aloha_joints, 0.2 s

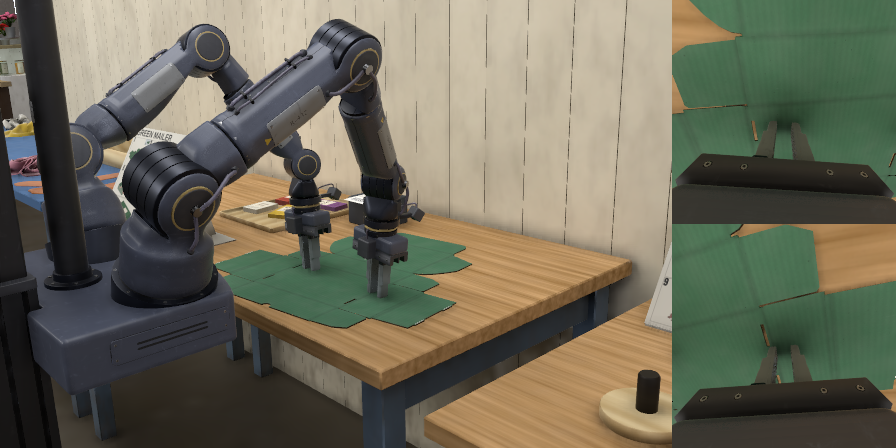R joints -2 59 1 88 -26 37 25, 518 -124 17, -1 10 -99, -2 -99 -10, 19. L joints -13 61 -9 86 -13 37 18, 522 97 16, -1 -8 -100, -2 -100 8, 20. Torso joints 540. Base. Camera -398 -1141 531, 60 75 -27, 77 -63 -4
[-0.223, 1.071, -0.150, 1.494, -0.224, 0.646, 0.317, 0.18, -0.040, 1.024, 0.024, 1.539, -0.451, 0.647, 0.442, 0.17, 0.540, 0.000, 0.000, 0.000]

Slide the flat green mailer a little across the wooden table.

[-0.219, 1.099, -0.135, 1.441, -0.231, 0.667, 0.289, 0.18, -0.031, 1.027, 0.016, 1.529, -0.441, 0.645, 0.456, 0.18, 0.539, 0.000, 0.000, 0.000]
